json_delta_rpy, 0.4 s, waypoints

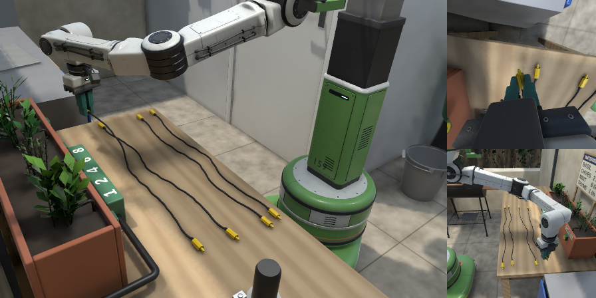R 803 -329 72, 0 0 -100, -95 -32 0, 12. Base. Camera 1109 761 613, -52 -67 -53, -80 59 5

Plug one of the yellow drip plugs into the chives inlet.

{"arm": {"position": {"x": 11.9, "y": 16.1, "z": 50.0}, "rotation": {"roll": 0.2, "pitch": 0.4, "yaw": 29.5}, "grip": 0.00}, "base": {"forward": 0.1, "left": 0.0, "turn_left": 0.0}}
